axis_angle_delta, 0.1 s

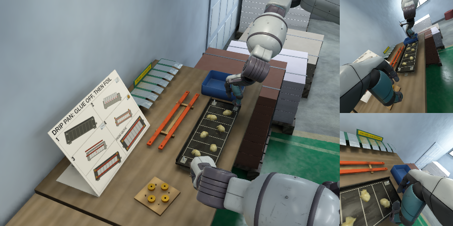R 626 -30 102, -2 2 -100, 61 -79 -3, 19, tips 24 31 133, 26 86 135, 8 54 93. L 582 517 164, 10 -14 -99, -57 81 -17, 34, tips 21 -31 153, 30 -85 155, 6 -85 154. Base. Camera 425 1113 962, 31 -71 -64, -92 -40 0

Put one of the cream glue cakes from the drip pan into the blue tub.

right position: 1.0 0.8 -2.7; rotation: -0.85 0.11 0.51 0.1; gripper: 1.9; thumb: 0.0 0.1 -0.1; index: 0.0 0.0 0.0; middle: 0.1 0.0 0.0
left position: 0.1 0.1 -0.1; rotation: -0.85 0.53 0.01 0.1; gripper: 3.4; thumb: 0.0 0.0 0.0; index: 0.0 0.0 0.0; middle: 0.0 0.0 0.0
base: 0.0 0.0 0.0
